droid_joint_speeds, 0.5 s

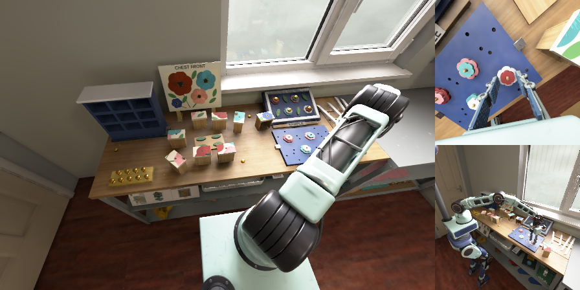R joints 54 70 -2 50 2 60 -30, 415 -549 55, 0 0 -100, -43 -90 0, 45. Torso joints 373. Base. Head -8 54. Camera -7 125 740, 58 -8 -81, -14 -99 0

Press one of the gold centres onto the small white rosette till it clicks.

[-0.19, -0.36, 0.00, 0.37, 0.02, -0.07, 0.19, 0.69, 0.000, 0.000, 0.000, 0.000, 0.00, 0.00]
